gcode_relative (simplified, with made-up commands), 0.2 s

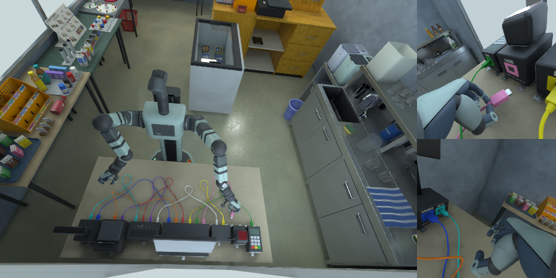R 458 -310 131, 42 1 -91, 0 -100 -1, 21, tips 14 16 90, 14 64 91, 5 36 63, -8 33 56. L 574 501 34, 37 -8 -93, -19 -98 0, 0, tips 15 -29 90, 16 -44 92, 6 -37 54, -8 -36 48. Base. Camera 870 181 1336, -55 10 -83, -1 99 12

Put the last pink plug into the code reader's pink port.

T1 G91 G1 X0.0 Y0.0 Z0.0 A0.0 B0.0 C0.0 S21.4
T2 G91 G1 X2.1 Y15.6 Z2.7 A0.4 B0.4 C9.4 S0.1
